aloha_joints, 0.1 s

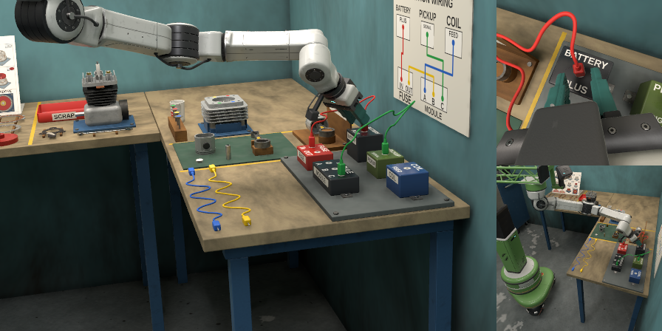R joints -33 71 80 60 -34 -60 -56, 1077 62 121, 64 25 -73, 36 -93 0, 32. Torso joints 458. Base. Camera 144 -1731 631, 32 90 -30, 94 -34 -5
[-0.581, 1.240, 1.402, 1.040, -0.602, -1.055, -0.980, 0.34, 0.458, 0.000, 0.000, 0.000]

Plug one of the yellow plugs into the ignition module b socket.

[-0.654, 1.270, 1.409, 1.241, -0.638, -1.197, -1.055, 0.34, 0.459, 0.000, 0.000, 0.000]
